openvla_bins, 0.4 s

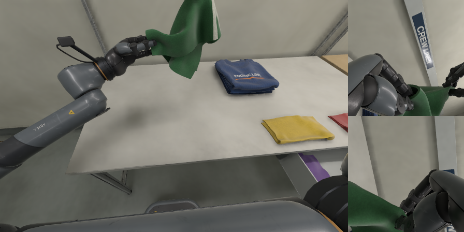R 51 -309 319, 55 26 79, -45 -71 54, 2, tips 19 33 123, 24 53 126, 6 51 125, -13 48 121. L -63 -208 366, 97 -17 -19, -1 72 -69, 0, tips 14 -41 124, 24 -50 125, 6 -52 125, -13 -47 121. Base. Head -5 52. Camera 1365, 0 -61 -79

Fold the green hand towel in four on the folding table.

128 134 136 123 126 136 0 128 128 128 128 128 128 128 128 128 128 128 128 114 117 118 130 89 139 1 128 128 128 128 128 128 128 128 128 128 128 128 128 128 128 128 128
